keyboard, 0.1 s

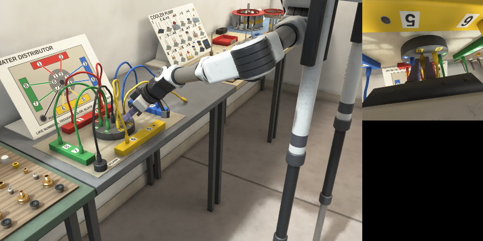R -200 577 1115, -68 71 20, -28 0 -96, 12. Base. Camera 641, -1 47 88, 100 2 0

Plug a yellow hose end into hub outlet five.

> x12
